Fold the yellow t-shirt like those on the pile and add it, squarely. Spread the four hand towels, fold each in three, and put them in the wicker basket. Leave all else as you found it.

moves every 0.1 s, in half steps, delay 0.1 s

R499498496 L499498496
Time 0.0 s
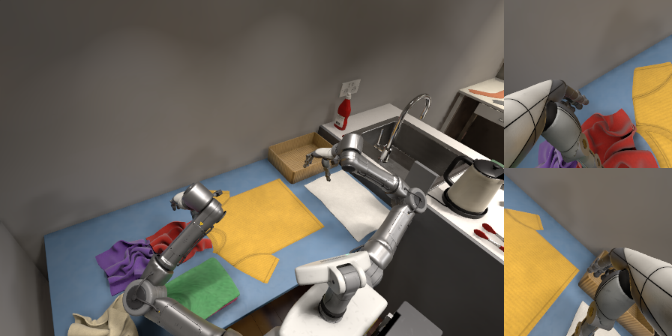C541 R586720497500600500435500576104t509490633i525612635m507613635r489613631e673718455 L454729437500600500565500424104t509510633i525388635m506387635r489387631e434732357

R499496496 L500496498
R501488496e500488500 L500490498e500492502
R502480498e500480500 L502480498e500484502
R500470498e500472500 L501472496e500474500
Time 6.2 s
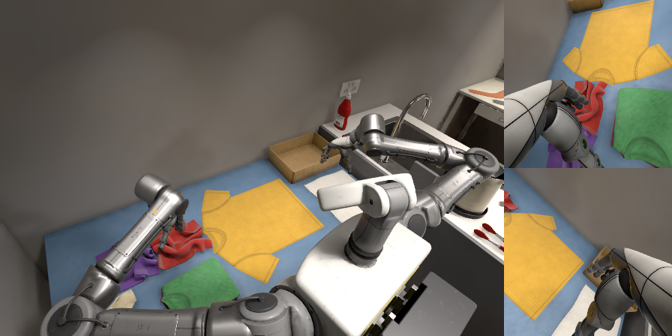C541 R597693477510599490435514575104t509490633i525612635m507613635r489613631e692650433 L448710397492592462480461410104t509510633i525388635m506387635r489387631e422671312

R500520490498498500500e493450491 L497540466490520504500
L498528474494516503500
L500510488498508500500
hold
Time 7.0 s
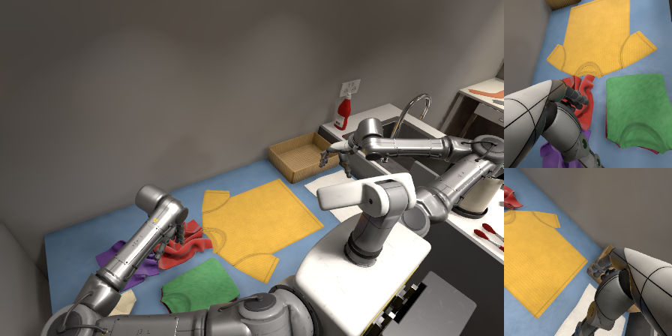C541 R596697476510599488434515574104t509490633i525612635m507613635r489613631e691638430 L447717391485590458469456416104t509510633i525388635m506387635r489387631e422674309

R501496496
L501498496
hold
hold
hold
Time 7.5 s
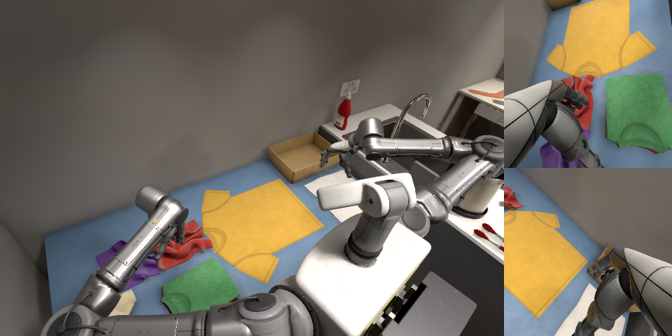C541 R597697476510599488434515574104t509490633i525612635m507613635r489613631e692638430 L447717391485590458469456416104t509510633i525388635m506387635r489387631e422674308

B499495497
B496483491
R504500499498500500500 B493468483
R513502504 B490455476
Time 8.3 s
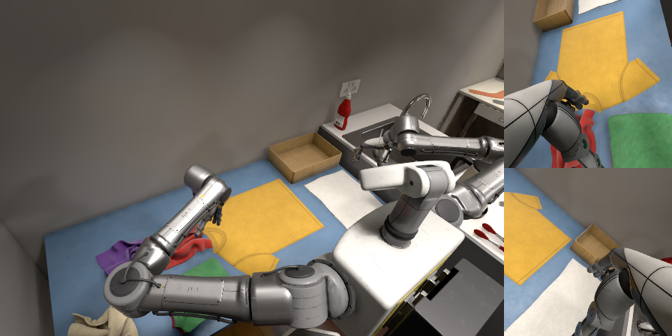C541 R637697485509599486442516580104t509490633i525612635m507613635r489613631e722638430 L480717416480589460461455419104t509510633i525388635m506387635r489387631e443674333

B491463480
B494478487
hold
hold
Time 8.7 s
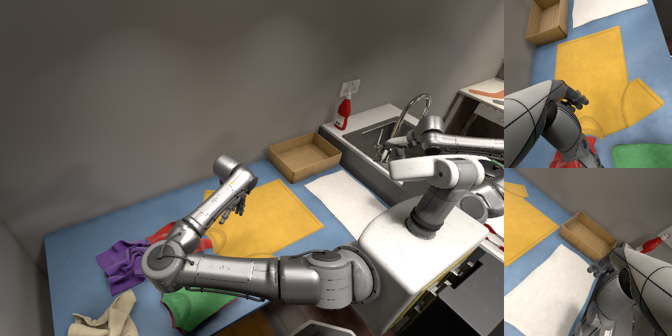C541 R657697488508599486446516583104t509490633i525612635m507613635r489613631e742638429 L496716427478589461457455422104t509510633i525388635m506387635r489387631e458674348

hold
hold
hold
hold
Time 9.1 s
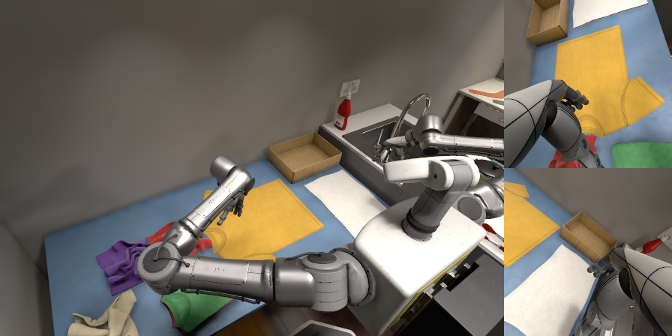C541 R655697487509599486446516583104t509490633i525612635m507613635r489613631e742638428 L495717426479590461457455422104t509510633i525388635m506387635r489387631e458674348

hold
hold
L497500496
hold
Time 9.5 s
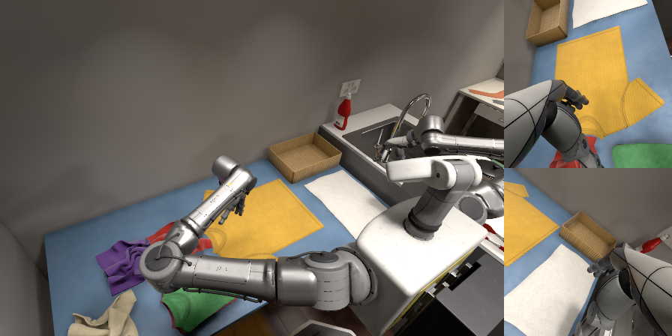C541 R656697487508599486446516583104t509490633i525612635m507613635r489613631e743638428 L495717426478589461457455422104t509510633i525388635m506387635r489387631e458674349

hold
R502490498e499490504 L500490498e500492502
R502474498e499476504 L500476498e500478502
R499462496e499460504 L500462498e500464502
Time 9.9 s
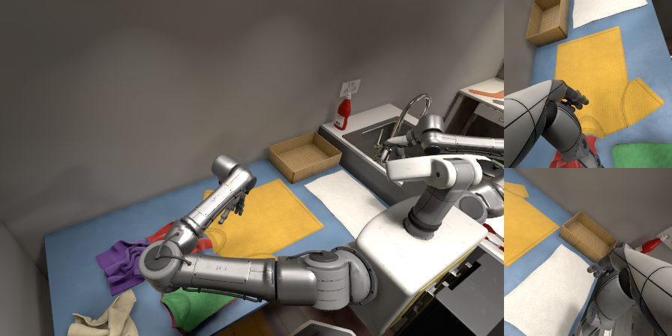C541 R656696488508599486446516583104t509490633i525612635m507613635r489613631e742638428 L495715427479589461457455422104t509510633i525388635m506387635r489387631e458673348

R499458496e497456505 L499460496e500462502
R499466496e497462505 L499466496e500468502
R500482498 L500482498
R500494498
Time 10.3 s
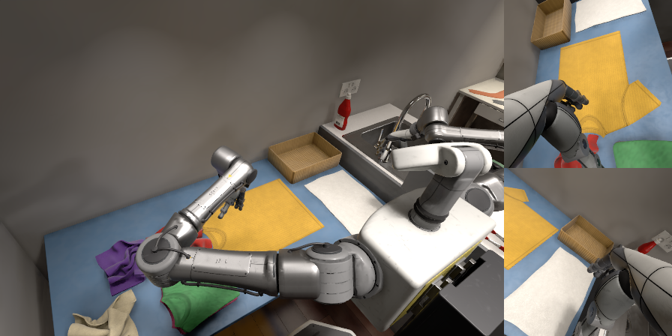C541 R656688487508599486446516583104t509490633i525612635m507613635r489613631e743630428 L495708426479589461457455422104t509510633i525388635m506387635r489387631e458666348

hold
hold
hold
hold
R502498498
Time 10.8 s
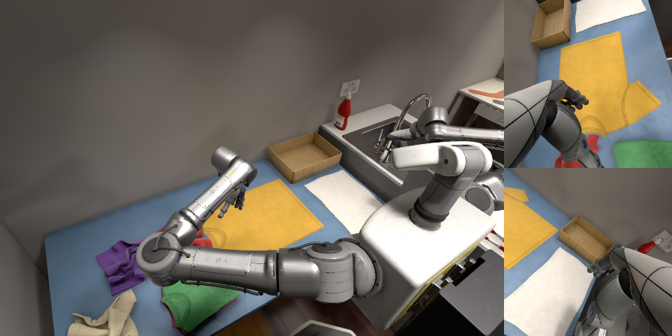C541 R656688487508599486446516583104t509490633i525612635m507613635r489613631e743630428 L495708427479589461457455422104t509510633i525388635m506387635r489387631e458665349

R508502501502502500500
R519508503502506498500e505512495
R531514505502510498500e510522488
R539520506504514497500e514532484 L501498496
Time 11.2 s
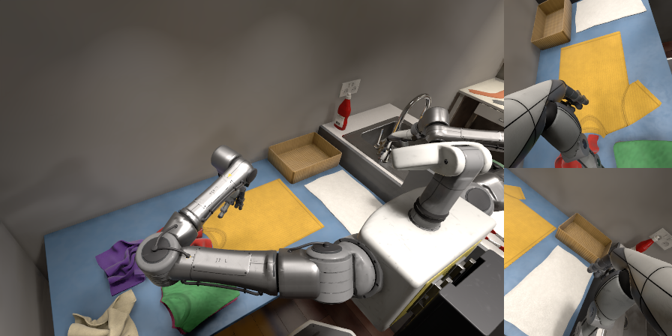C541 R658690488509599487449516584104t509490633i525612635m507613635r489613631e743631427 L495708427479589461457455422104t509510633i525388635m506387635r489387631e458665349

R546528507504516497500e517542479
R548538507503518495500e517556481
R548548507501518496500e514564484
R543556503502518498500e511574482
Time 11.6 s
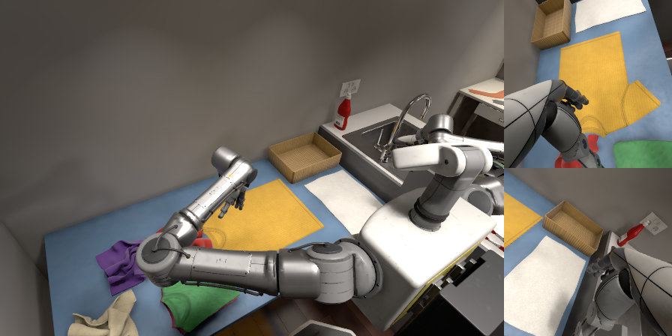C541 R668697490509599487460515590104t509490633i525612635m507613635r489613631e747640423 L495708426479589461457455422104t509510633i525388635m506387635r489387631e458665348

R534566499502518498500e506590485 Le500500502
R519576495500518498500e501602492
R501586492498516500500e488612502
R478590489498512502500e479618507
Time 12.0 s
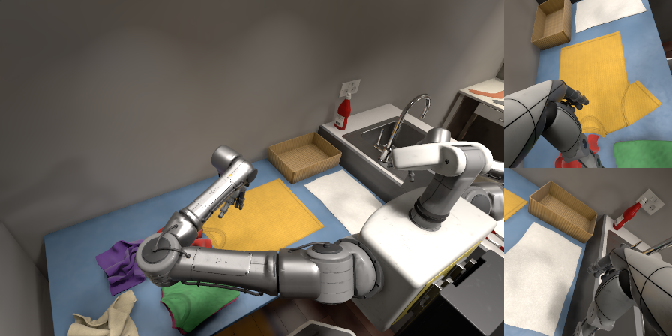C541 R674712491508599486472516595104t509490633i525612635m506613635r489613631e748659419 L495708426478589461457455422104t509510633i525388635m506387635r489387631e458665348

R455590487498508502500e466624515
R430588483496504503500e452626528
R407582478499498504500e439624534
R389570475501494504500e427616540
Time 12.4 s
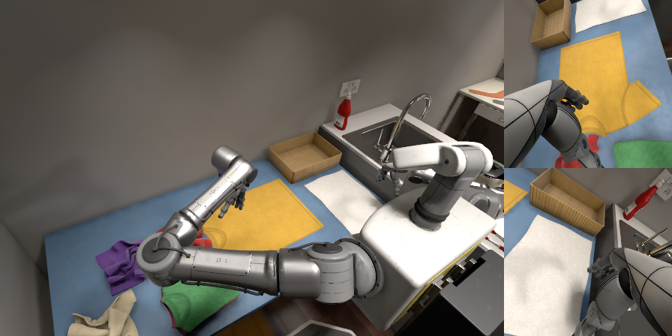C541 R663732488506598483477518596104t509490633i525612635m507613635r489613631e741685422 L495708426478589461457455422104t509510633i525388635m506387635r489387631e458665348

R374558471501490506500e416608546
R363544467503486506500e407596551
R359530464505484505500e401584554
R362514459507484505500e399570554
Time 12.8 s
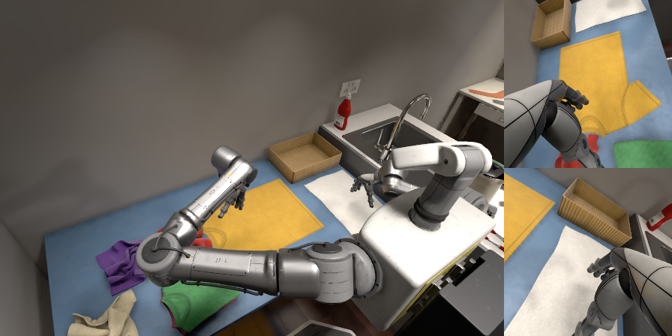C541 R632744481504599486467515593104t509490633i525612635m507613635r489613631e719712434 L495708426478589461457455422104t509510633i525388635m506387635r489387631e458665348

R370504456509484507500e401556550
R379494454509482507500e406544545
R394488456509482505500e412534542
R409484460509484505500e421524537
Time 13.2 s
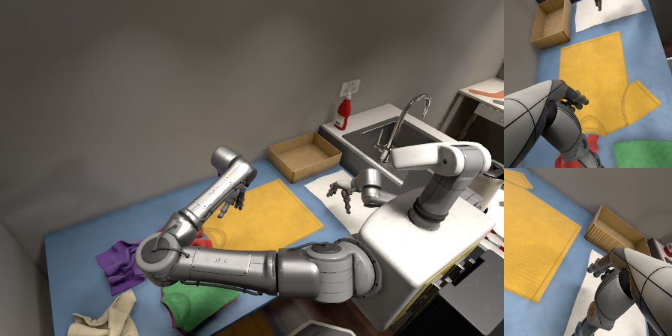C541 R606743473503600493456507589104t509490633i525612635m507613635r489613631e699722444 L495708426478589461457455422104t509510633i525388635m506387635r489387631e458665348

R425484463509486505500e434516531
R442486469507488505500e449510522
R460488476505492503500e462506516
R477492483503496504500e475502510
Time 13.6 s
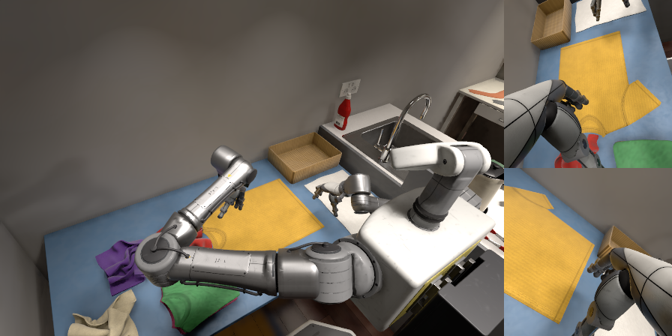C541 R593741467501600499449501586104t509490633i525612635m507613635r489613631e689724449 L495708426479589461457455422104t509510633i525388635m506387635r489387631e458665348

R491496491502498502500
hold
R502498500
hold
